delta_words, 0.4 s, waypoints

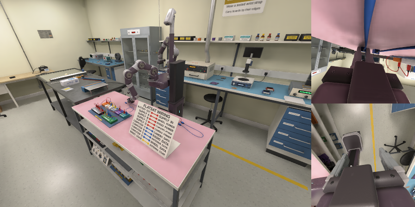R 59 462 1963, 0 100 0, 64 0 77, 94. L -370 755 1489, -54 58 61, -75 1 -66, 14. Base. Camera 773, -2 47 88, 100 3 0

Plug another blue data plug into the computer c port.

R right 0 tipaway 0 L up 17 away 1 tipaway 0 close 13 B500500500
